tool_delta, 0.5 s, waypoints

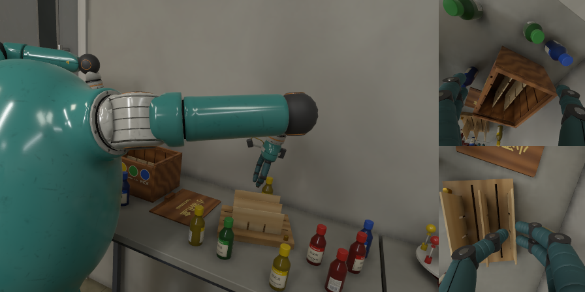R 181 402 971, -17 98 9, 10 -7 99, 10, tips 0 -14 146, 12 13 146, -12 13 146. L -380 332 1129, 27 96 -1, 0 1 100, 126, tips 0 75 145, 12 -74 147, -12 -74 147. Base. Camera 541, 4 29 96, 99 -12 0

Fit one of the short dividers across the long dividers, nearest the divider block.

R486503550500499500499t500500500i500500500m500500501 L500500500
